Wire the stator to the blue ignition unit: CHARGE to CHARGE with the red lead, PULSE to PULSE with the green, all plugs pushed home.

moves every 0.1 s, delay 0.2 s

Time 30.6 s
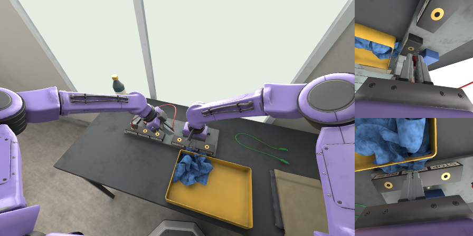C549 R520652341500600500404500529002e571545299 L495639351559580498504500600011e406556303

R499494494 L500499499
R499493492
R500498499500500500500 L500499498
hold
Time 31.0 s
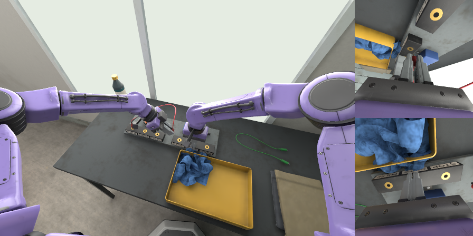C549 R520651340500600501405499530002e571544297 L495639350559580498504500600011e406555302

hold
hold
hold
hold
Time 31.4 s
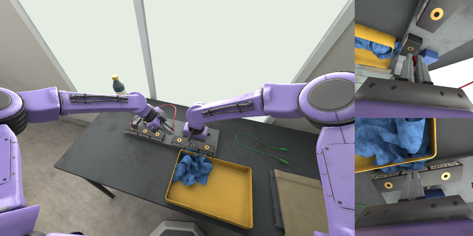C549 R520652340500600500405499530002e571544299 L495639351559580498504500600011e406556303

R500497501 L496501501
L492503502
L486506503
L482509504
L481512504
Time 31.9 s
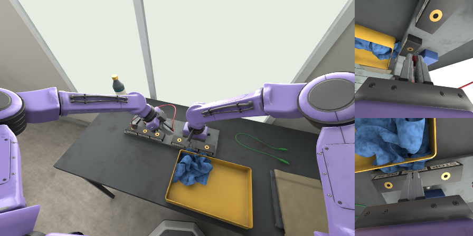C549 R520651340499600500405500530002e571544298 L493640351559580498504500600011e405556303

L482515504
L487517503
L492518502
L496516501
